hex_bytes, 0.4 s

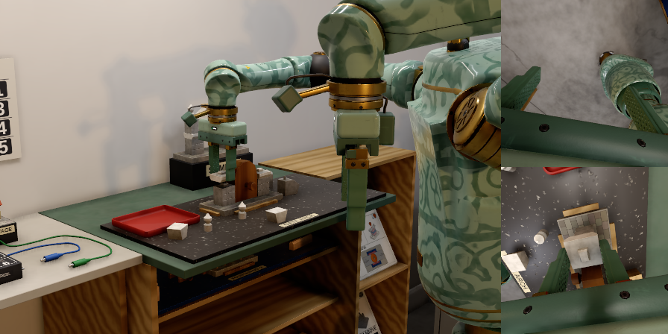R -64 373 1510, -1 100 0, -72 0 69, 40. L 124 239 808, 0 100 0, 8 0 100, 110. Base. Camera 468, 0 23 97, 100 0 0

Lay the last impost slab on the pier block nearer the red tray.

7AC807834800800800BB1800800800800800800000800800800
